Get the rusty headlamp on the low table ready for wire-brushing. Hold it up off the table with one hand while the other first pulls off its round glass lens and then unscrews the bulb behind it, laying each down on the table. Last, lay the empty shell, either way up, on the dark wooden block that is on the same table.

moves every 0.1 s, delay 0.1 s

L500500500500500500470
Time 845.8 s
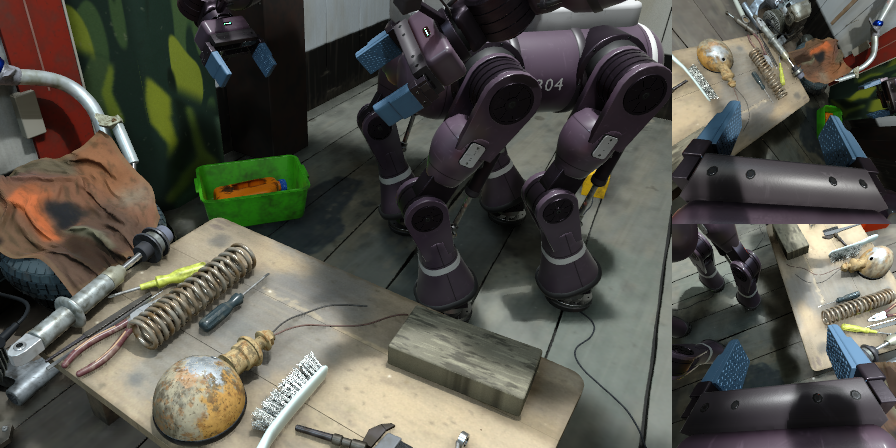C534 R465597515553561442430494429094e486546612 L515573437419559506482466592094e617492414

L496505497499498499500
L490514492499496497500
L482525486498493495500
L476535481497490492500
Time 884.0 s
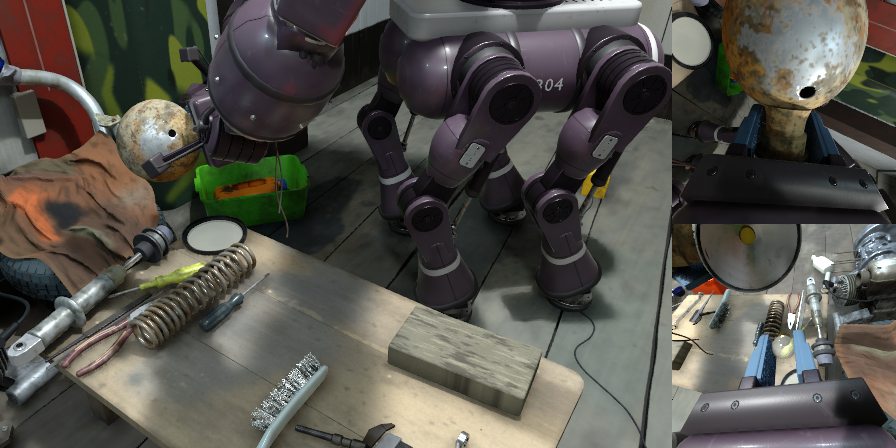C534 R444616482469541415407503535024e482556595 L457596456459535584474407526050e513511381

R530542500516508493500e485496477 L532518488486492494500
R531541499516508493500e496501473 L533518488486493494500
R532541499516508493500e505504470 L532517487486493495500
R533541499516508493500 L532517487486493495500
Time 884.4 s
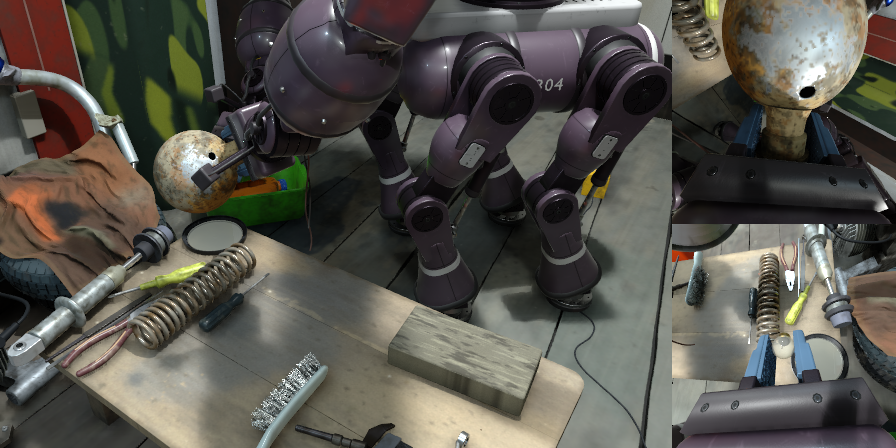C534 R457633482465562430412503547024e475554587 L470604451455555570462417540050e525510378

R532541499516508493500 L533518487486493495500
R526540499513507494500 L533518487486492495500
R517538500510505495500 L535518486486492494500
R509536501507503496500 L536518486485492494500
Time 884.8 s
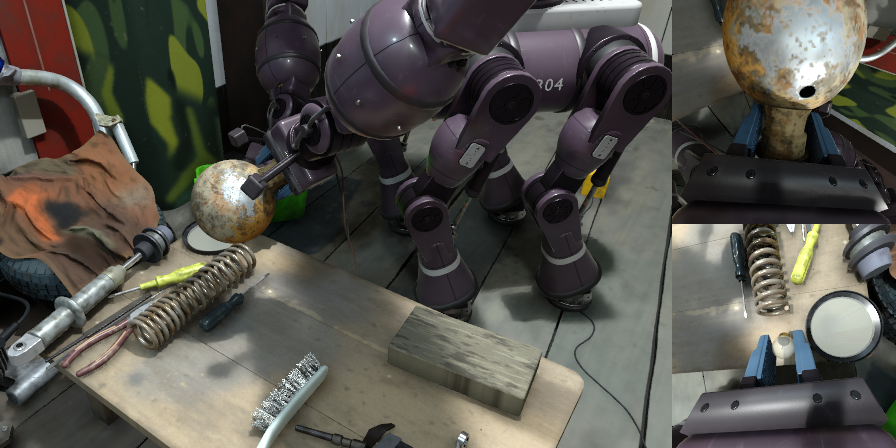C534 R469652482465579449418501557024e483557569 L485612445453573550449431552050e550515381

R504533500505502498500 L537518485485493495500
R502527500503502499500 L539519485486493495500
R500520501 L540520485486492495500
R500514501 L542521485486492494500
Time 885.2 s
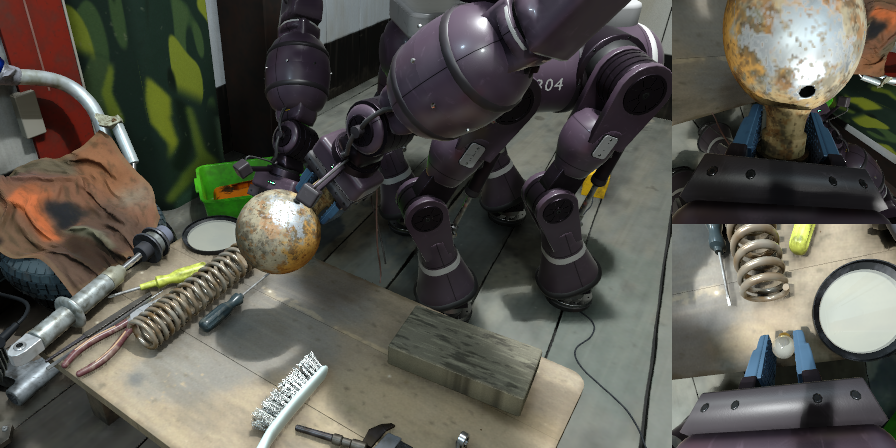C534 R470663482466582453419500559024e490557558 L498619439455583532440445558050e566518387

R501509500 L543520484486493495500
R500506500 L542520484486493495500e542508534
R500504500e507496486 L543521485487493495500e540508537
R500503500e505497490 L543520486488494495500e536507538
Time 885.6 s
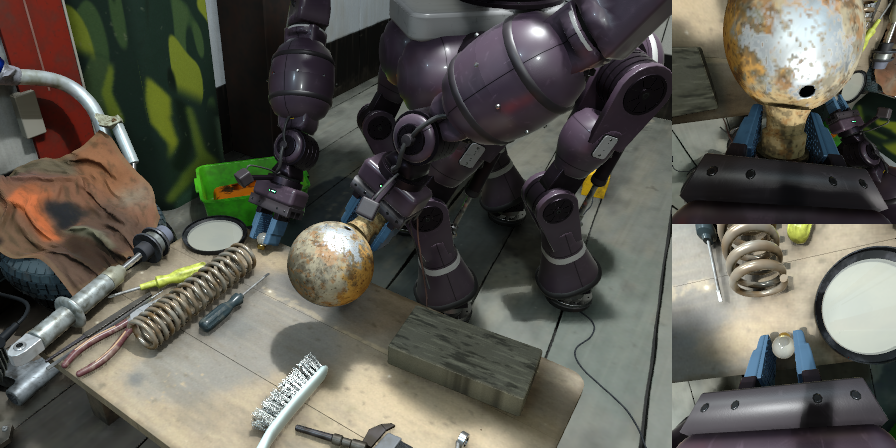C534 R470667482466582453419500559024e495556550 L516628432460591510430462560050e584521398

Re503498494 L543520485488494495500
R500502501 L543520485487493495500
L543520485487493496500
R500501502501500499500 L543519486488494496500
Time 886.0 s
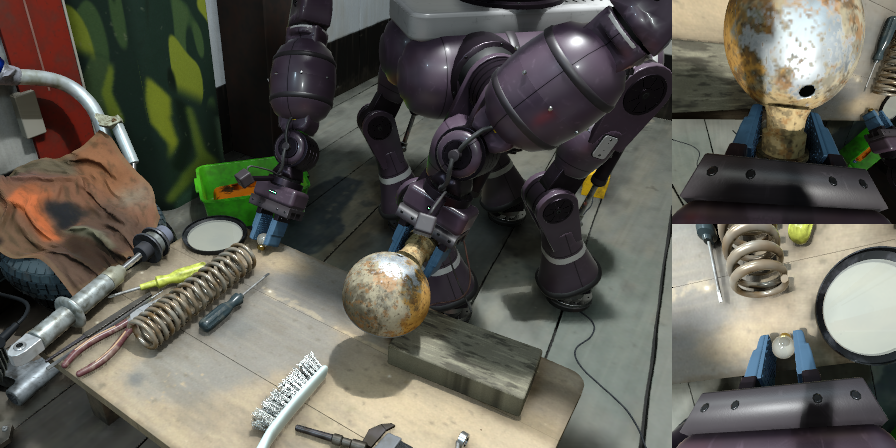C534 R470667482466581453419500559024e496555548 L533637425466594491422478558050e598523413

L542518486488494495500
L536516488489494496500
R499501501 L531514490491495497500
L522510493493497498500
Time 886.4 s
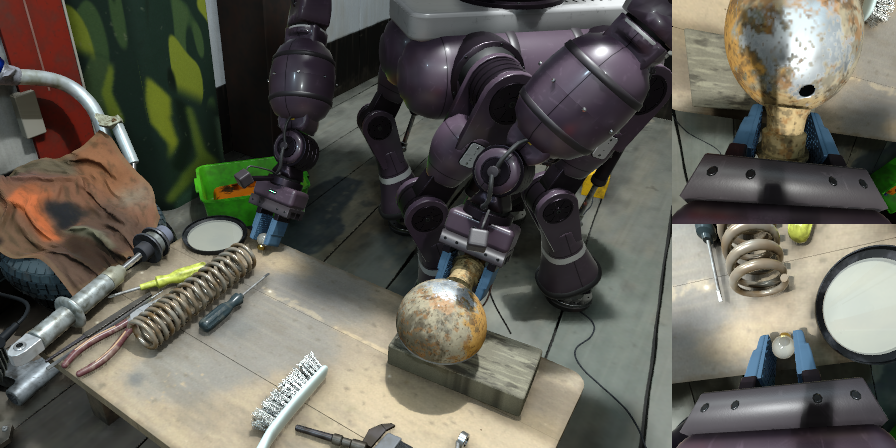C534 R470667482466582454419500559024e496556549 L549644419473593474416491554050e606526429

L516507495495498498500
L508503498497499499500
L502500499498499500500
hold
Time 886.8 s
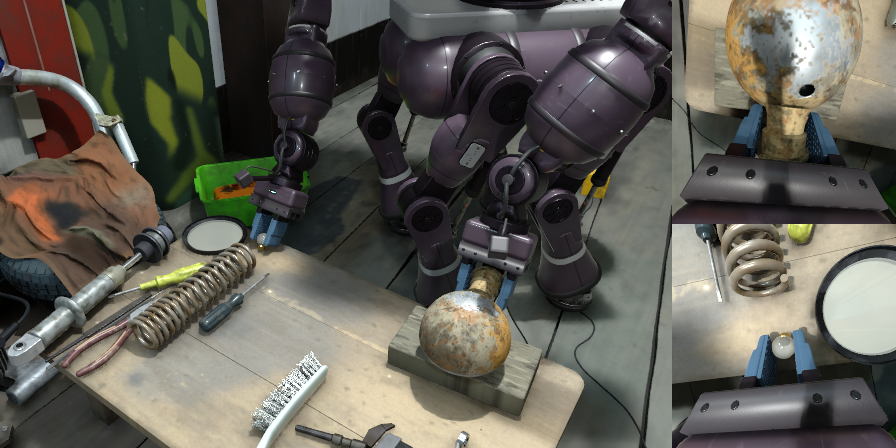C534 R470667482466582454419500559024e496556549 L555647417476592468415496552050e607528436

hold
hold
hold
L499499501499500500500
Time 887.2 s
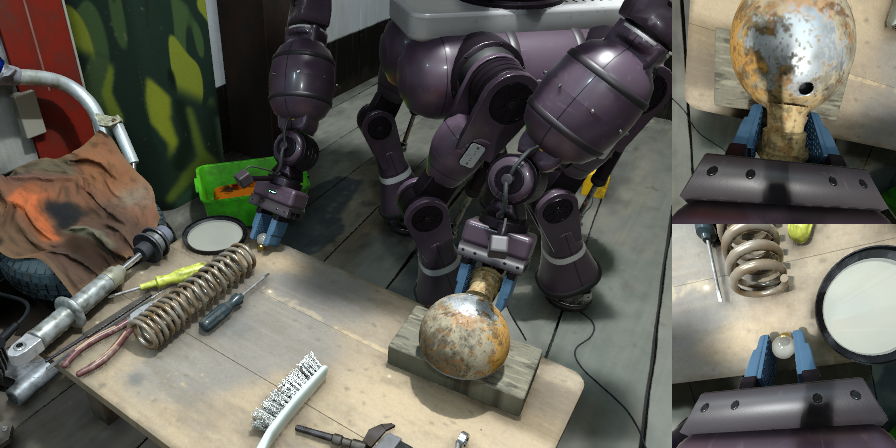C534 R470667482466582454419500559024e496556548 L555647417477592468415496552050e607528436

hold
L499499500
hold
hold
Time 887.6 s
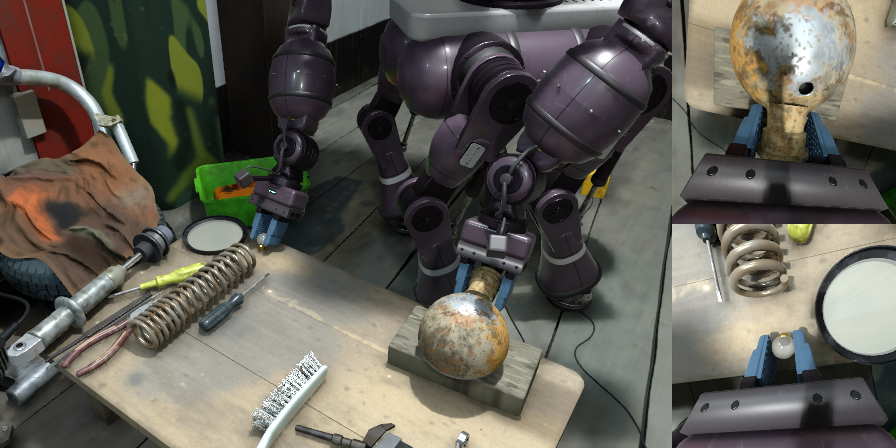C534 R470667482466582454419500559024e496556548 L554647417477592468415497552050e607528436

hold
hold
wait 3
R500501501500500500516
hold
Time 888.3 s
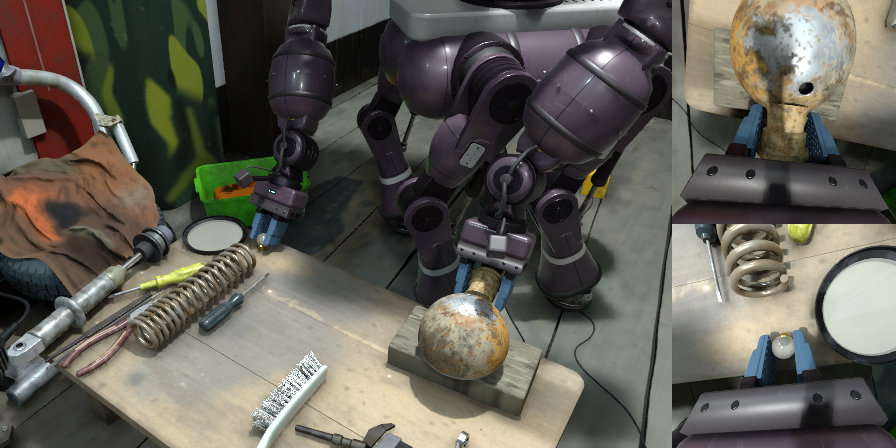C534 R470667482466582454419500559024e496556548 L554647417477592468415497552050e607528436

hold
hold
hold
hold
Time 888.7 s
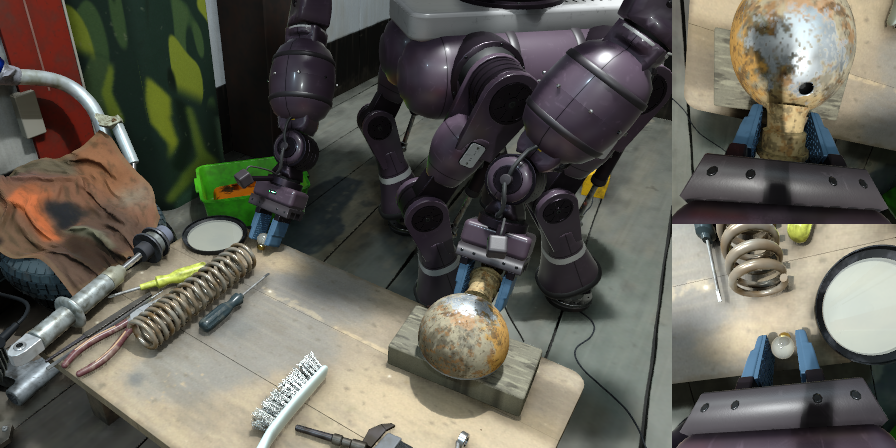C534 R470667482466582454419500559036e496556548 L554647417477592468415497552050e607528436

hold
hold
hold
hold
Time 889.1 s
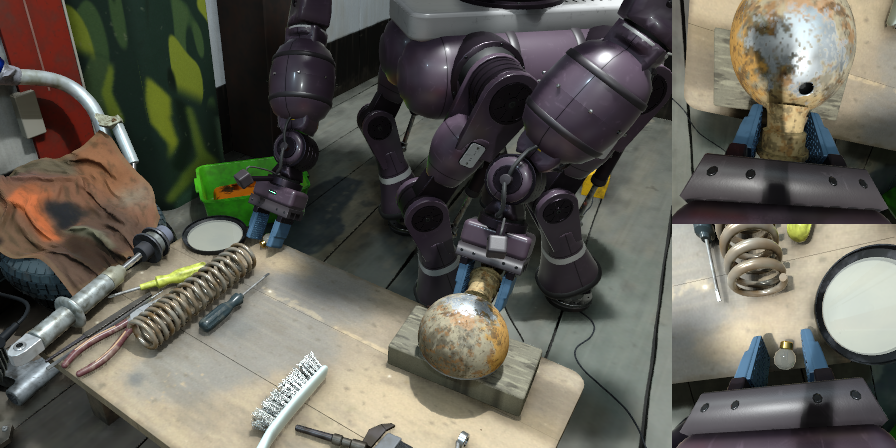C534 R470667482466582454419500559040e496556548 L554647417477592468415497552050e607528436

hold
R500494500 L499509501497500502500
R499486499 L498519502495499503500
R498477502 L499519504496499502500
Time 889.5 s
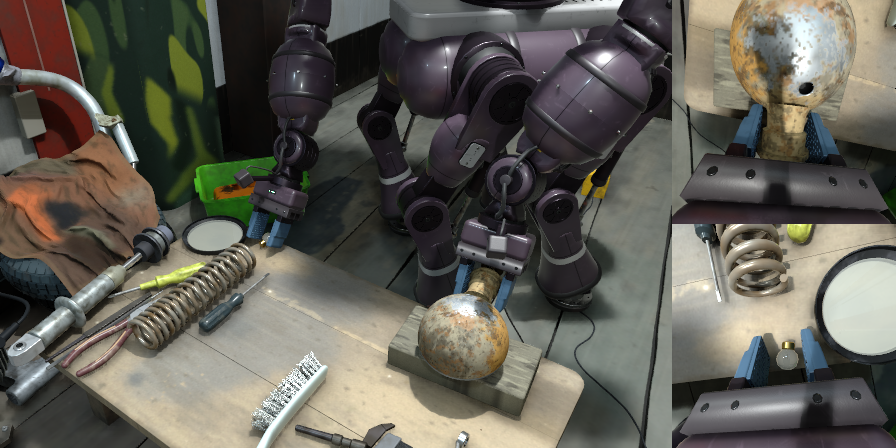C534 R470665482466582454419500559040e493557555 L554650417475591466415496552050e605532442

R498471502 L501514503
R495467509 L502511502
R492462515e473497546 L501511502
R489459521e472493549 L501511503
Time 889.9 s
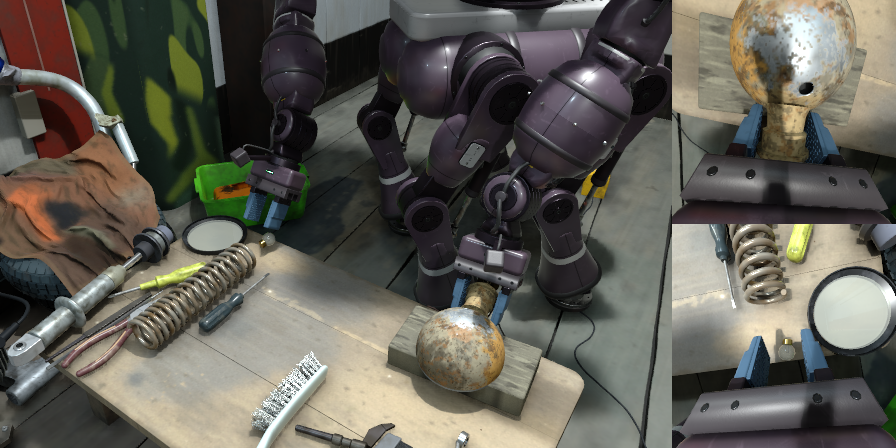C534 R469655483466582454419500559040e485558568 L554656418475590464414497552050e603536446

R487456524e471489547 L501511502
R487459523e474487540 L501509502
R489467518e480488530
R493479511e488492518 L501502501
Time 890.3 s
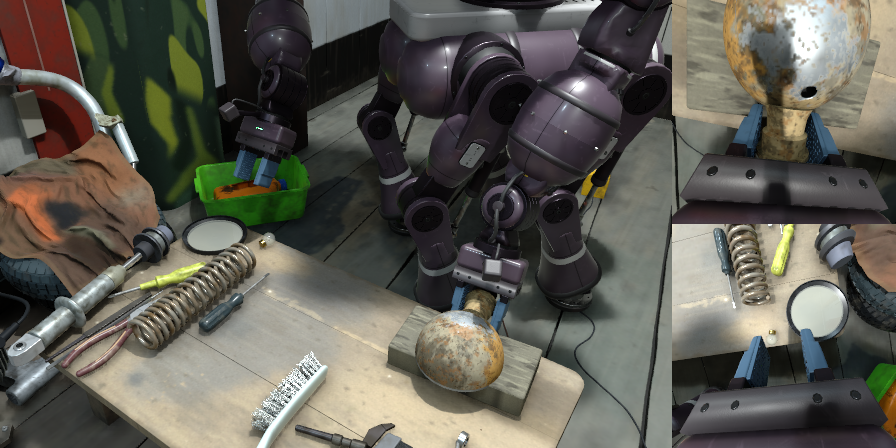C534 R464636494466582454419500559040e472552590 L554660419475589463414498552050e600540450

R496491505e494497508
Re498500502
hold
hold
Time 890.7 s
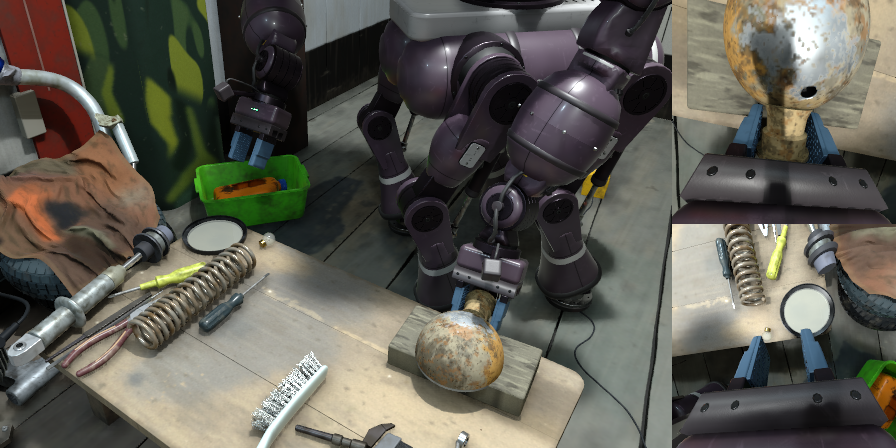C534 R463632496467582454419500559040e470551592 L554660419475589462415498552050e600540450

hold
hold
R499500499
hold
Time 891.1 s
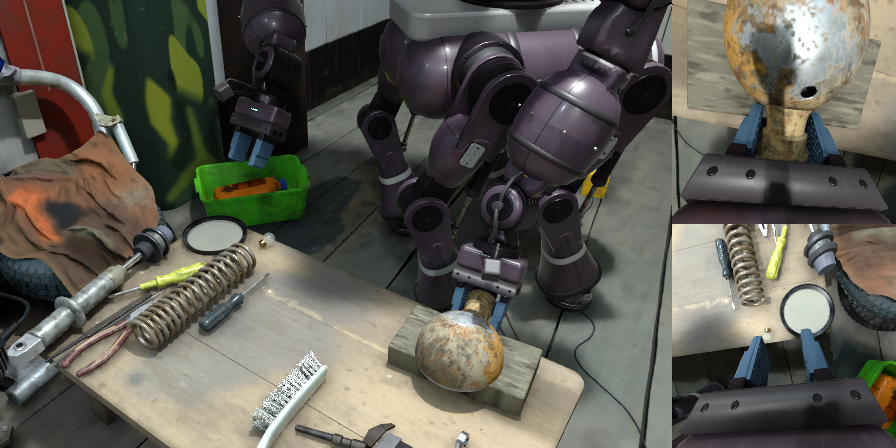C534 R463632496466582454419500559040e470552592 L554660419475589463415498552050e600540450

R500500499
hold
hold
hold
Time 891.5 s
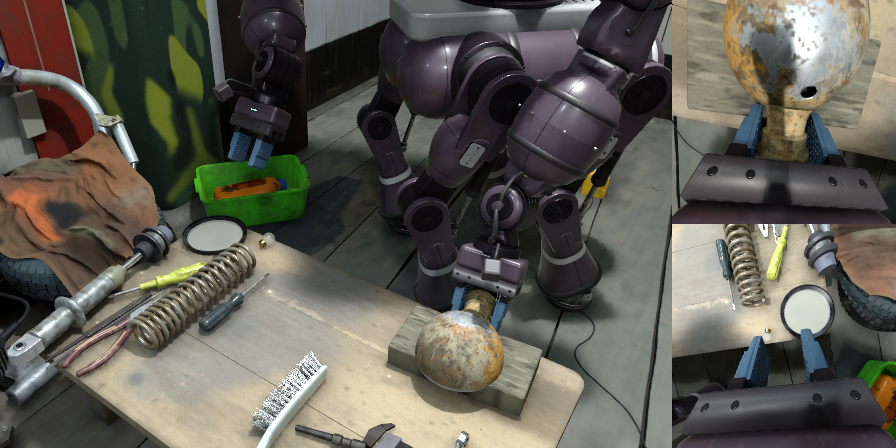C534 R463632495466582454419500559040e470552592 L554660419475589463415498552050e600540450

hold
hold
hold
hold
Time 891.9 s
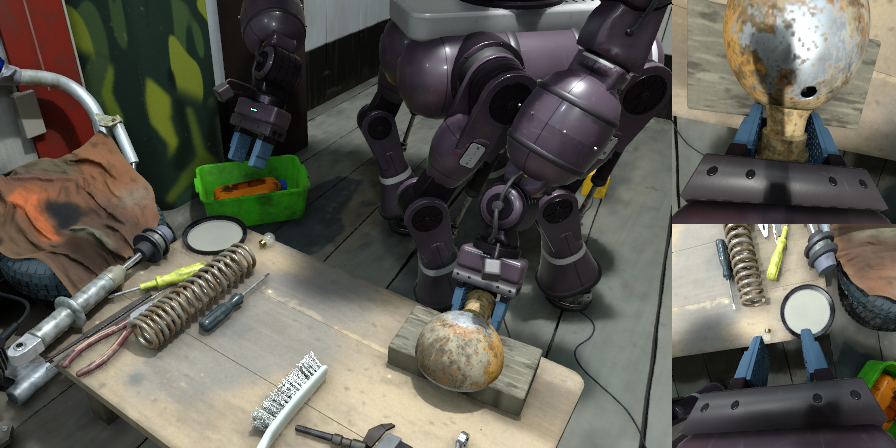C534 R463632495466582454419500559040e470552592 L554660419475589463415498552050e600540450

hold
hold
hold
hold
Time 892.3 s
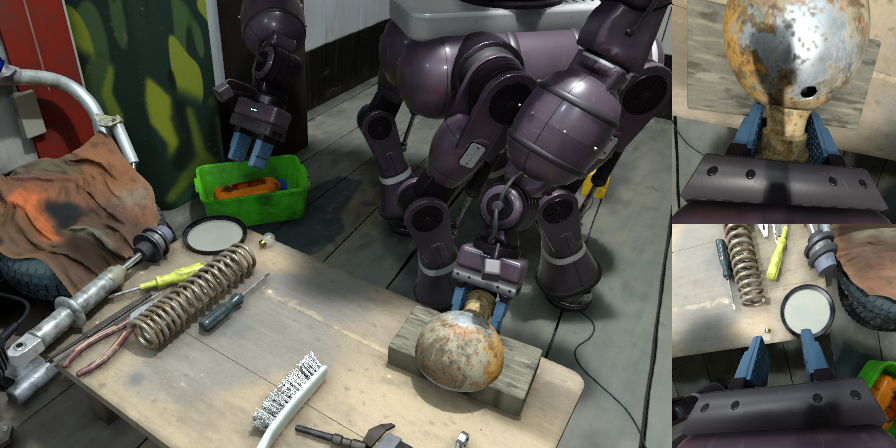C534 R463632495466582454419500559040e470552592 L554660419475589463415498552050e600540450

hold
hold
hold
hold
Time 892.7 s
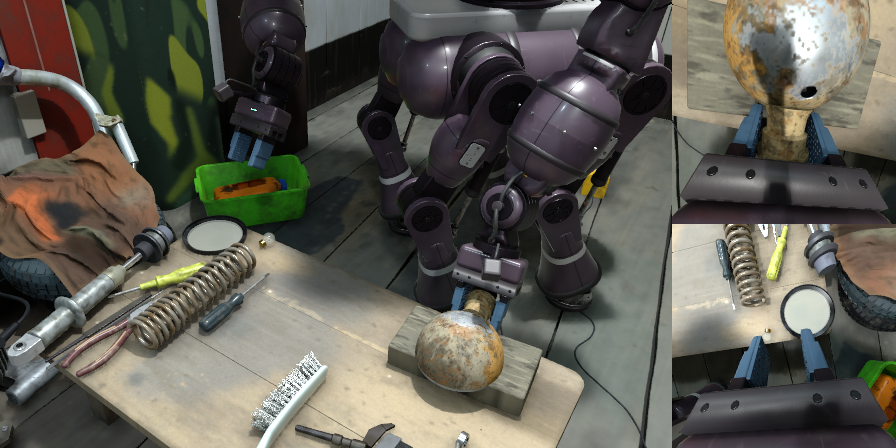C534 R463632495466582454419500559040e470552592 L554660419475589463415498552050e600540450

hold
hold
hold
hold
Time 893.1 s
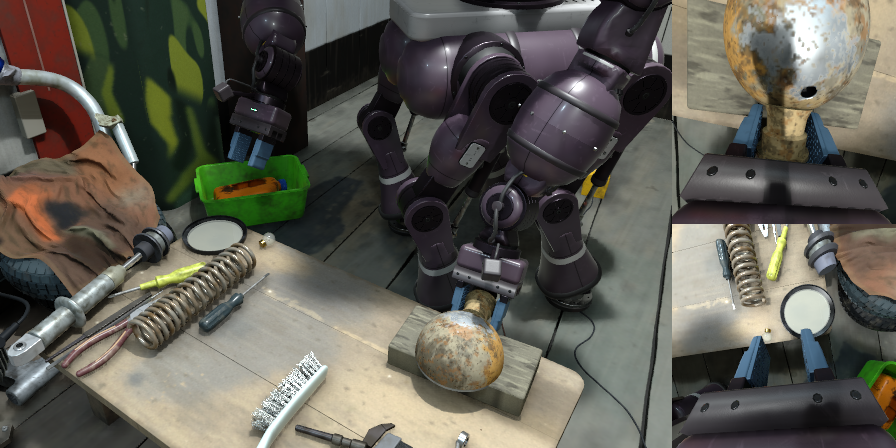C534 R463632495466582454419500559040e470552592 L554660419475589463415498552050e600540450

hold
hold
hold
hold
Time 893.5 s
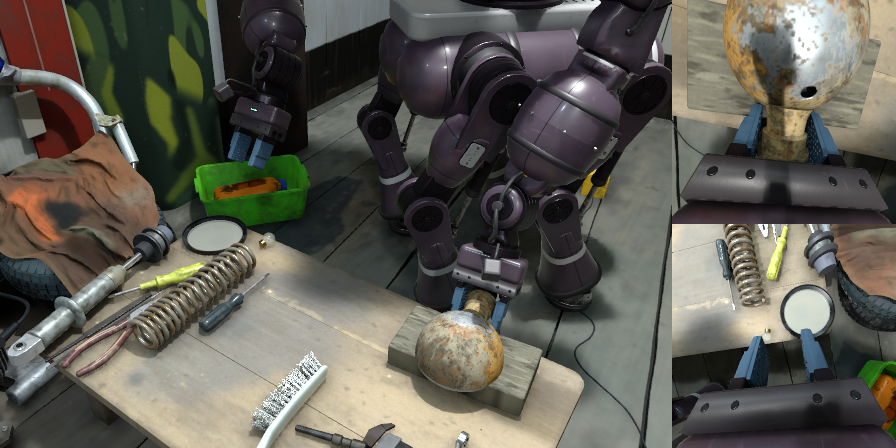C534 R463632495466582454419500559040e470552592 L554660419475589463415498552050e600540450

hold
hold
hold
hold
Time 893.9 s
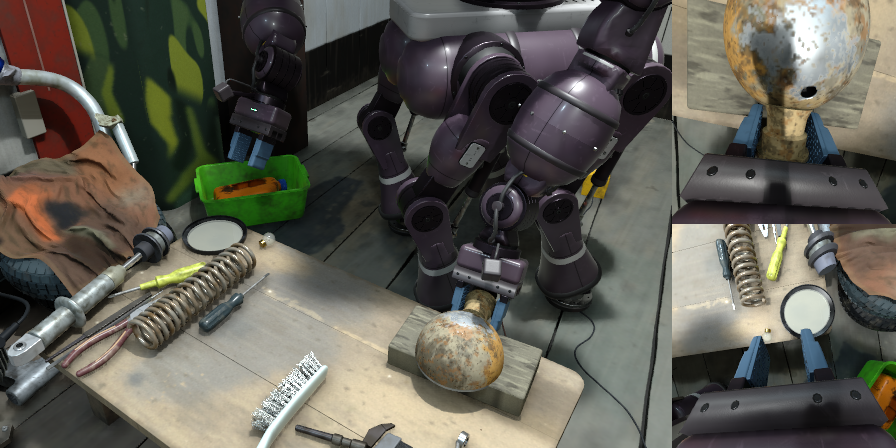C534 R463632495466582454419500559040e470552592 L554660419475589463415498552050e600540450

hold
hold
hold
hold
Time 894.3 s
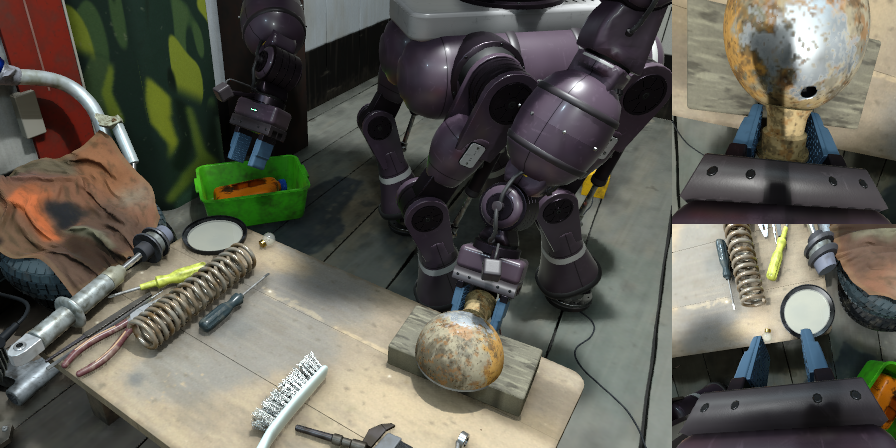C534 R463632495466582454419500559040e470552592 L554660419475589463415498552050e600540450

hold
L501503500501499500518
hold
L501503500502500501500
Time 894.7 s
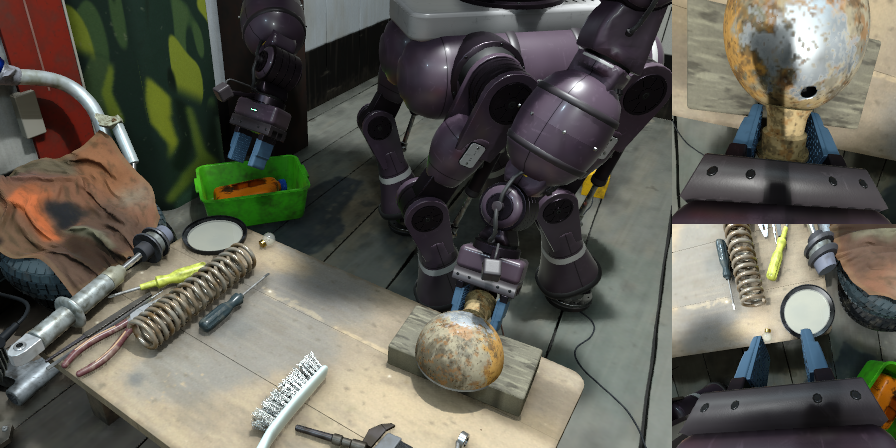C534 R463632495466582454419500559040e470552592 L554660419475589462414498552050e600540450

hold
hold
hold
hold
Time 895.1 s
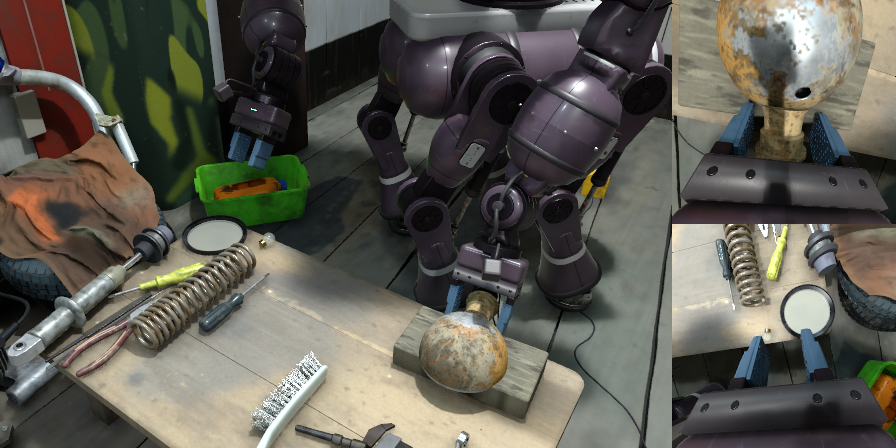C534 R463632495466582454419500559040e470552592 L554660419475590463415498552067e600539450

L500499501
L501492503
L502481504
L503472506
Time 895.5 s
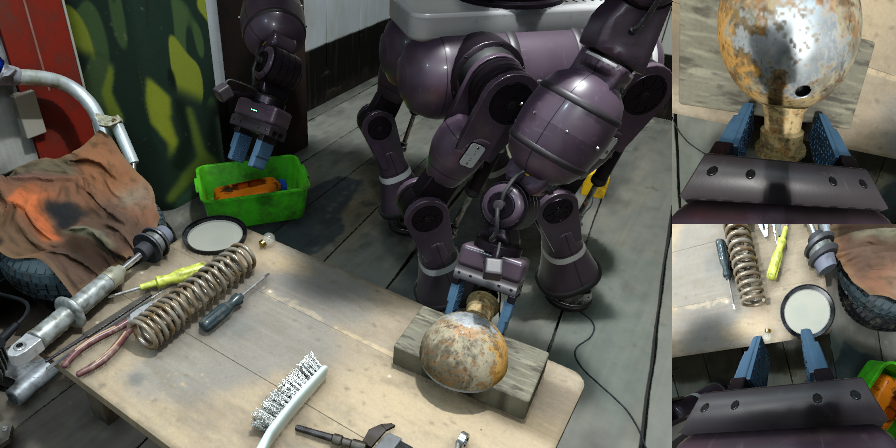C534 R463632495466582454419500559040e470552592 L555658420475590464414497552068e603536448

L500463506500500500500
L497455505
L495450504e525466488
L494449503
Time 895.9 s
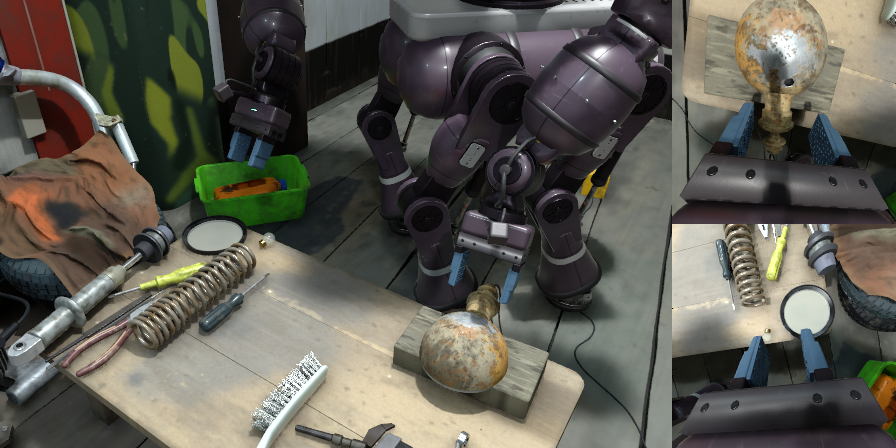C534 R463632495466582454419500559040e470551592 L555641422475590463414497551068e613524443

L494455503
L496466502
L498480501
L499492500
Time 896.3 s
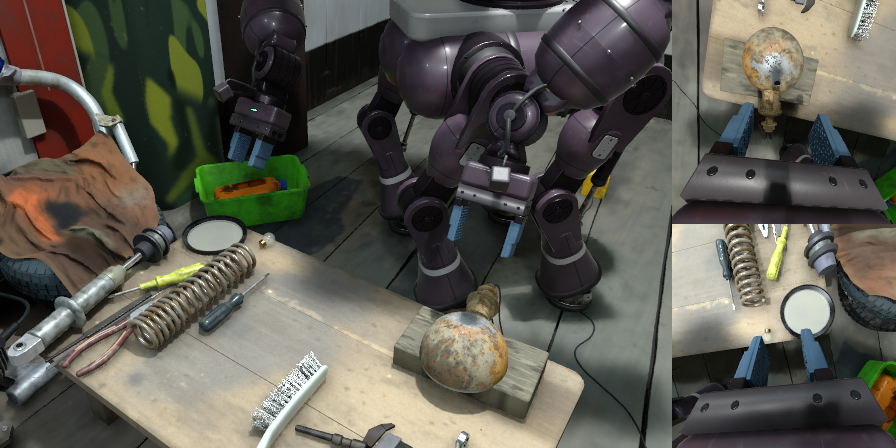C534 R463632495466582454419500559040e470551592 L553626423475590464414497551068e618515440

hold
hold
hold
hold
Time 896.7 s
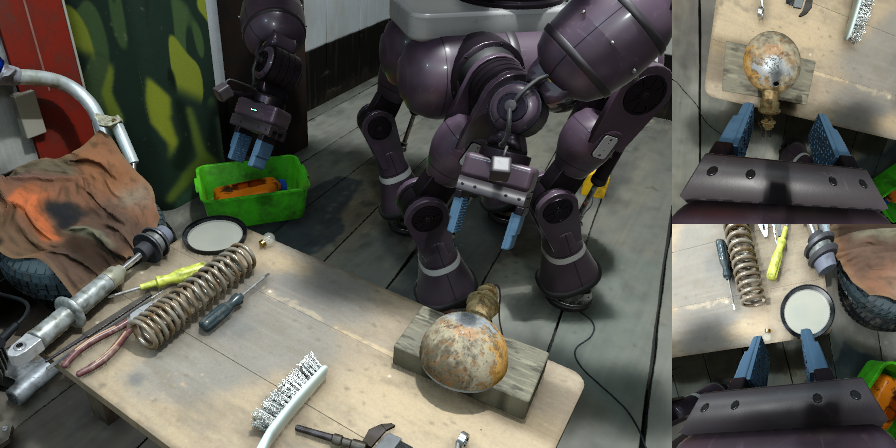C534 R463632495466582454419500559040e470551592 L553624423475590464414497551068e619514439

hold
hold
hold
hold
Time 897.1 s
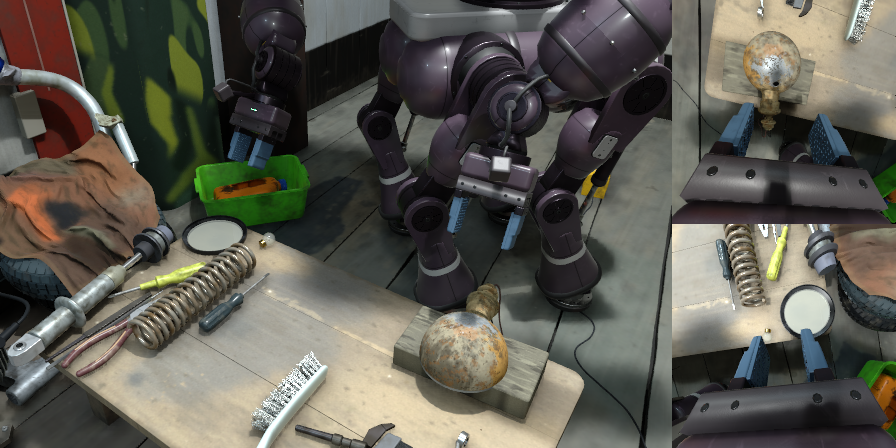C534 R463632495466582454419500559040e470551592 L553624423475590464414497551068e619514439

hold
hold
hold
hold
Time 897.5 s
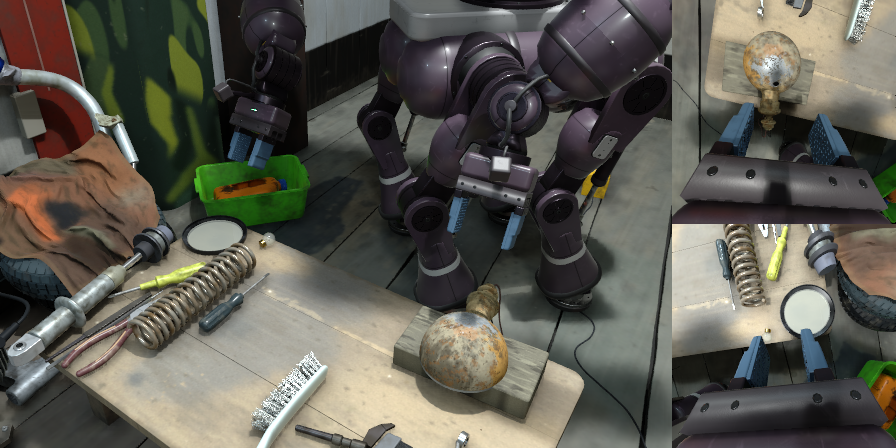C534 R463632495466582454419500559040e470551592 L553624423475590464414497551068e619514439

done
